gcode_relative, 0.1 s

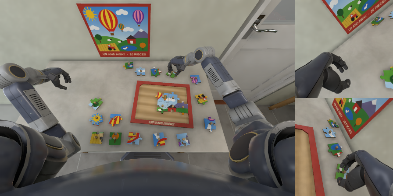R 585 -165 66, -1 1 -100, 76 65 0, 26, tips 15 26 124, 24 67 126, 6 67 125, -10 40 66, -22 39 60. L 444 426 136, 0 0 -100, -100 0 0, 26, tips 15 -26 124, 24 -68 125, 6 -67 125, -10 -40 66, -21 -40 59. Base. Head 0 62. Camera 98 0 636, 47 0 -88, 0 -100 0

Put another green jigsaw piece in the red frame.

T1 G91 G1 X9.8 Y-1.0 Z-7.4 A0.0 B0.0 C0.0 S26.0
T2 G91 G1 X0.0 Y0.0 Z0.0 A0.0 B0.0 C0.0 S26.5
